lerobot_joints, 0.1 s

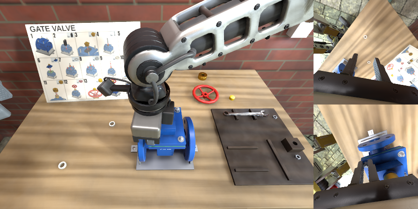R joints 112 10 -108 117 -75 69 16, 297 13 158, 0 0 -100, 100 -9 0, 13. L joints 145 73 -122 130 -65 97 -7, 301 284 274, 0 0 -100, 87 50 0, 43. Torso joints 354. Base. Head 0 49. Camera 118 0 477, 66 0 -75, 0 -100 0
{"right_j1.pos": 112.0, "right_j2.pos": 10.3, "right_j3.pos": -107.7, "right_j4.pos": 116.6, "right_j5.pos": -75.4, "right_j6.pos": 68.8, "right_j7.pos": 15.6, "right_grip.pos": 12, "left_j1.pos": 145.3, "left_j2.pos": 73.1, "left_j3.pos": -122.4, "left_j4.pos": 129.5, "left_j5.pos": -65.5, "left_j6.pos": 97.1, "left_j7.pos": -6.6, "left_grip.pos": 39, "t1.pos": 354.1, "forward.pos": 0.0, "left.pos": 0.0, "turn_left.pos": 0.0, "pan.pos": 0.0, "tilt.pos": 48.7}

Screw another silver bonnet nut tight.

{"right_j1.pos": 112.0, "right_j2.pos": 10.4, "right_j3.pos": -107.7, "right_j4.pos": 116.5, "right_j5.pos": -75.4, "right_j6.pos": 68.8, "right_j7.pos": 15.9, "right_grip.pos": 25, "left_j1.pos": 145.3, "left_j2.pos": 73.1, "left_j3.pos": -122.4, "left_j4.pos": 129.5, "left_j5.pos": -65.5, "left_j6.pos": 97.1, "left_j7.pos": -6.6, "left_grip.pos": 39, "t1.pos": 354.1, "forward.pos": 0.0, "left.pos": 0.0, "turn_left.pos": 0.0, "pan.pos": 0.0, "tilt.pos": 48.6}
